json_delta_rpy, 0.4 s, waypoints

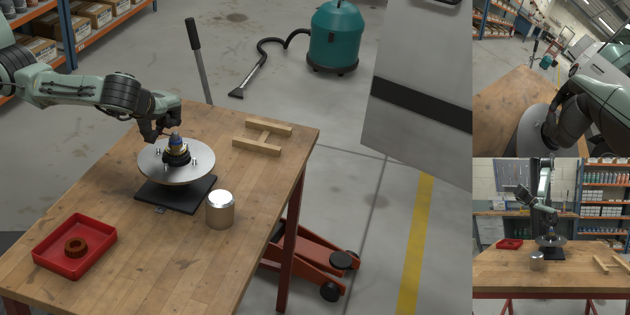R 588 -172 153, 8 19 -98, 48 85 21, 0, tips 22 42 128, 25 65 131, 8 54 76, -14 51 68. Base. Camera 681 -1312 898, 7 81 -58, 100 -6 4

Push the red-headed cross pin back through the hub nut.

{"arm": {"position": {"x": 20.2, "y": -9.4, "z": 0.3}, "thumb": {"thumb_x": 0.8, "thumb_y": 5.1, "thumb_z": -2.3}, "index": {"index_x": 1.1, "index_y": -6.0, "index_z": -3.4}, "middle": {"middle_x": 0.0, "middle_y": -0.5, "middle_z": 0.5}, "ring": {"ring_x": 0.0, "ring_y": 0.0, "ring_z": 0.3}}}
